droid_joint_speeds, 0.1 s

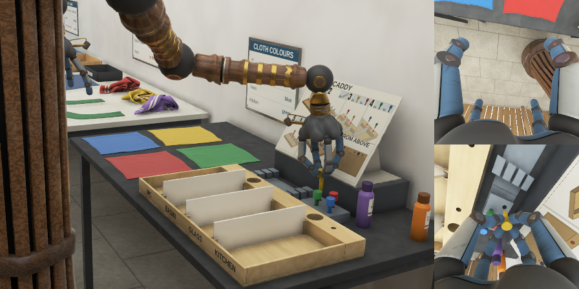R joints -28 61 93 91 -59 -81 -18, 688 -467 948, 9 -8 -99, 69 -72 12, 21, tips 0 -20 178, 20 0 178, 0 21 179, -20 0 178. L joints 89 69 -92 131 73 -102 155, 465 426 1109, 0 0 -100, 42 -91 0, 195, tips 0 110 179, 110 0 179, 0 -110 179, -110 0 179. Torso joints 504. Base. Camera -902 -1104 1521, 81 52 -29, 55 -84 3

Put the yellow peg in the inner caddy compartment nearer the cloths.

[-0.20, 0.07, -0.02, 0.28, -0.06, -0.14, -0.03, 0.97, 0.000, 0.000, 0.000, 0.000, 0.000, 0.000, 0.000, 0.000, 0.000, 0.000, 0.000, 0.000, 0.00, 0.00, 0.00, 0.00, 0.00, 0.00, 0.00, 0.00, 0.000, 0.000, 0.000, 0.000, 0.000, 0.000, 0.000, 0.000, 0.000, 0.000, 0.000, 0.000, 0.000, 0.000, 0.000, 0.00]
